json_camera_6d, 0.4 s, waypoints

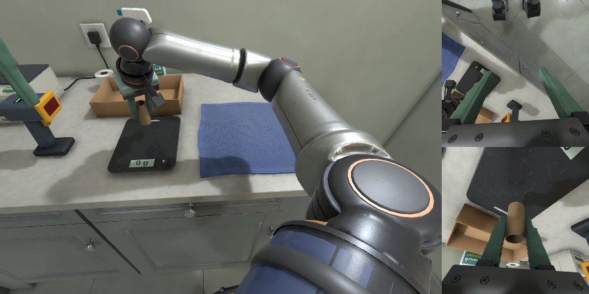R -212 -94 558, -26 40 88, -81 40 -42, 28. L -215 -28 170, 0 71 71, -66 53 -53, 80. Camera 1320, 0 -71 -71
{"right": {"position": [-0.212, -0.094, 0.558], "rotation": [0.521, 0.825, -0.219, -0.814, 0.403, -0.417], "gripper": 0.028}, "left": {"position": [-0.215, -0.028, 0.170], "rotation": [0.753, 0.466, -0.465, -0.658, 0.533, -0.531], "gripper": 0.080}}

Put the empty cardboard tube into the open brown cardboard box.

{"right": {"position": [-0.209, -0.167, 0.602], "rotation": [0.508, 0.831, -0.228, -0.827, 0.396, -0.400], "gripper": 0.026}, "left": {"position": [-0.215, -0.028, 0.170], "rotation": [0.753, 0.467, -0.464, -0.658, 0.533, -0.531], "gripper": 0.080}}
